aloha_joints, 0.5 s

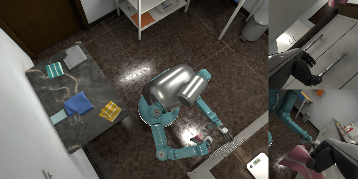R joints 88 26 -46 104 88 -91 -21, 533 -54 832, 0 0 -100, 2 100 0, 4, tips 15 30 124, 21 48 125, 4 49 125. L joints 17 -3 -5 101 -3 5 -1, 652 165 684, 90 -7 -42, -42 3 -91, 42, tips 15 -18 125, 21 -75 126, 4 -75 125. Torso joints 77. Base. Camera 407 -558 2409, -31 19 -93, 59 81 -3
[0.293, -0.061, -0.089, 1.771, -0.052, 0.096, -0.018, 0.44, 0.015, -0.018, 0.125, 0.021, -0.075, 0.126, 0.004, -0.075, 0.125, 1.534, 0.457, -0.808, 1.808, 1.532, -1.581, -0.359, 0.04, 0.015, 0.030, 0.124, 0.021, 0.048, 0.125, 0.004, 0.049, 0.125, 0.077, 0.000, 0.000, 0.000]

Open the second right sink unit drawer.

[0.350, -0.042, -0.096, 1.688, 0.088, 0.120, -0.136, 0.44, 0.015, -0.018, 0.125, 0.021, -0.075, 0.126, 0.004, -0.076, 0.125, 1.553, 0.448, -0.804, 1.806, 1.543, -1.592, -0.342, 0.00, 0.016, 0.040, 0.122, 0.020, 0.042, 0.122, 0.005, 0.046, 0.124, 0.078, 0.000, 0.000, 0.000]
